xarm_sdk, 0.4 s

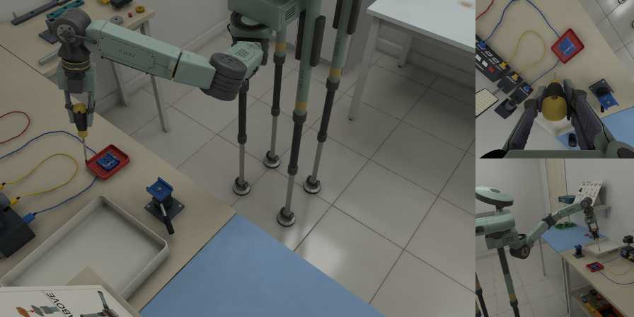R 790 -117 270, 23 -4 -97, -72 67 -20, 31. Base. Camera 1116 716 1025, -48 -43 -76, -65 76 -1
arm.set_servo_cartesian([789.5, -116.6, 269.6, -168.5, 7.5, -131.3])
arm.set_gripper_position(217)
base.move(0.0, 0.0, 0.0)

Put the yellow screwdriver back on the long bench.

arm.set_servo_cartesian([806.1, -212.5, 233.8, -167.6, 16.3, -151.3])
arm.set_gripper_position(153)
